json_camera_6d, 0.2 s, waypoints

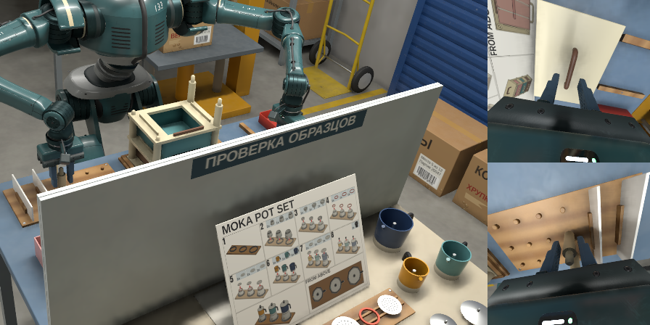R -499 48 1571, -14 80 58, -80 25 -54, 33. L 121 -57 1789, -14 81 57, -58 -53 61, 36. Base. Camera 1067, 14 -80 -58
{"right": {"position": [-0.499, 0.048, 1.571], "rotation": [0.579, 0.546, -0.606, -0.803, 0.250, -0.541], "gripper": 0.033}, "left": {"position": [0.121, -0.057, 1.789], "rotation": [-0.800, 0.247, -0.546, -0.583, -0.535, 0.612], "gripper": 0.036}, "base": [0.000, 0.000, 0.000]}

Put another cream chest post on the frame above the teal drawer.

{"right": {"position": [-0.499, 0.048, 1.571], "rotation": [0.578, 0.543, -0.609, -0.803, 0.245, -0.543], "gripper": 0.013}, "left": {"position": [0.122, -0.058, 1.789], "rotation": [-0.801, 0.251, -0.544, -0.584, -0.533, 0.613], "gripper": 0.036}, "base": [0.000, 0.000, 0.000]}
